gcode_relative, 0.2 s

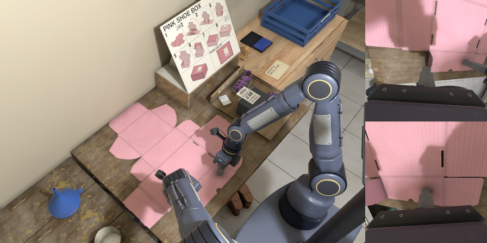R 362 -51 16, 0 31 -95, 1 -95 -31, 0. L 360 132 69, 1 -24 -97, 1 -97 24, 0. Base. Camera 81 467 1124, 40 -43 -81, -73 -68 0

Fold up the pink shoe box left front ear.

T1 G91 G1 X0.0 Y0.0 Z0.0 A0.0 B0.0 C0.0 S0.2
T2 G91 G1 X0.2 Y-28.9 Z-11.1 A-2.4 B0.1 C0.0 S0.2
